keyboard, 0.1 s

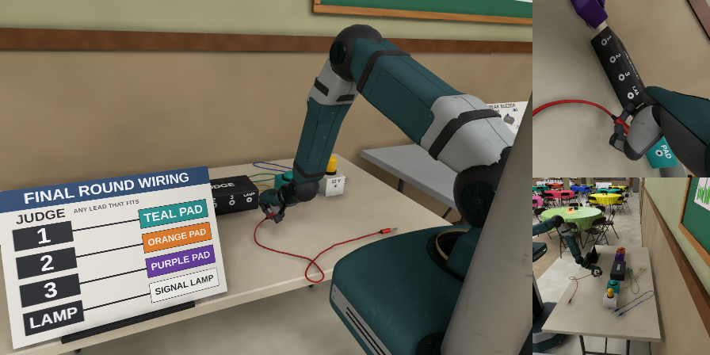R 35 553 914, 6 95 32, -67 -20 72, 1, tips 18 35 106, 18 57 108, 7 45 62. Base. Camera 583, 2 41 91, 100 -4 0

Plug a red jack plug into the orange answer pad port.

> d1 f7 w1 e1 x1 thumb 0 -4 3 index -1 3 3
